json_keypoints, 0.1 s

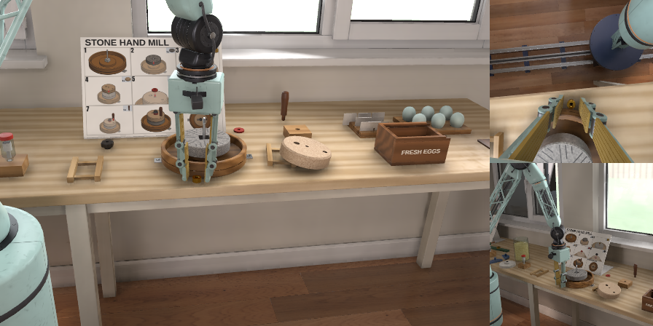R 331 -445 35, 0 0 -100, 23 97 0, 42. Base. Camera -761 -343 586, 88 -18 -43, -18 -98 4
{"arm": {"points": [330.0, -445.0, 154.6, 323.6, -474.8, 34.5, 337.6, -414.6, 34.7]}, "base": [0.0, 0.0, 0.000]}

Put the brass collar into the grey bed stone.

{"arm": {"points": [329.9, -444.6, 151.2, 323.4, -474.6, 31.1, 337.4, -414.3, 31.2]}, "base": [0.0, -0.1, 0.000]}
